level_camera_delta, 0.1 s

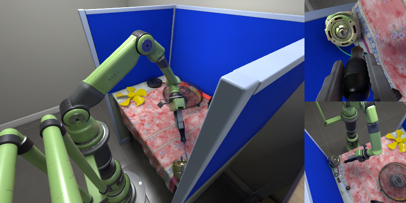R 133 503 387, 12 66 -74, -13 75 65, 31. Camera 646, 0 65 76, 100 0 0

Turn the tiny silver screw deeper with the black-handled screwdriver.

R500502502510539459469
